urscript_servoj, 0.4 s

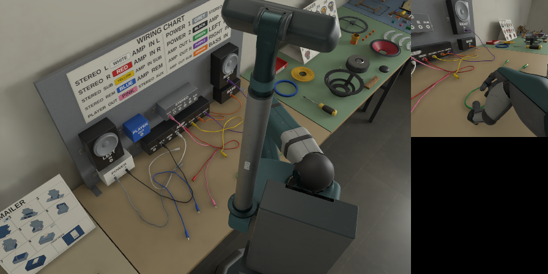R joints -41 88 134 -98 59, 277 235 35, 3 70 -71, 100 -4 0, 18, tips 17 24 106, 17 70 108, 6 43 74. Torso joints 803. Base. Camera -579 94 1326, 60 23 -77, 36 -93 0
servoj([-0.7098, 1.5446, 2.3407, -1.7139, 1.0241])
rq_move(208)
set_thumb([0.017, 0.024, 0.106])
set_index([0.017, 0.070, 0.108])
set_middle([0.006, 0.043, 0.074])
set_torso([0.803])
set_base([0.000, 0.000, 0.0000])

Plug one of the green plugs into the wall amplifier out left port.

servoj([-0.7102, 1.4913, 2.4010, -1.7225, 1.0250])
rq_move(206)
set_thumb([0.017, 0.023, 0.106])
set_index([0.017, 0.071, 0.107])
set_middle([0.006, 0.044, 0.074])
set_base([0.000, 0.000, 0.0005])
